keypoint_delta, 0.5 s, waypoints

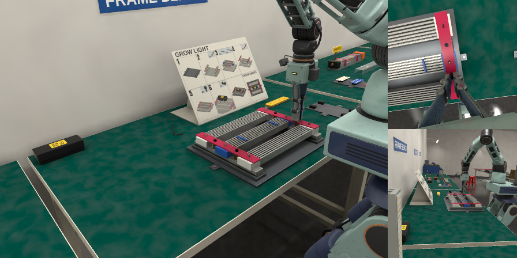R 331 423 969, -1 100 -2, 71 2 71, 8. Base. Camera 1302, -2 43 90, 100 5 0

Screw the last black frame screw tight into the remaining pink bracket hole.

R500501501500501525500500478 B500500500
